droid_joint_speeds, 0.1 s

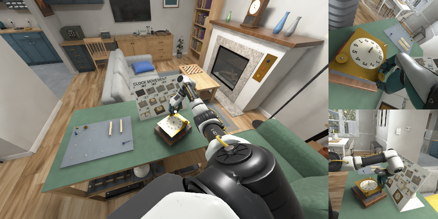R joints 37 38 60 68 -108 -93, 463 -439 100, 0 0 -100, 9 100 0, 21, tips 15 25 124, 25 61 126, 6 62 126, -10 40 66, -21 39 60. Torso joints 444. Base. Head -35 46. Camera 58 -53 698, 57 -40 -72, -58 -81 0

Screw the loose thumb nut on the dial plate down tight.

[-0.84, 0.42, 1.06, 0.58, 1.04, 1.72, 0.82, -0.002, 0.048, 0.000, 0.003, -0.033, -0.007, 0.000, 0.025, -0.007, 0.000, 0.000, 0.000, 0.000, 0.000, 0.000, 0.000, 0.000, 0.000, 0.00, 0.00, 0.00]
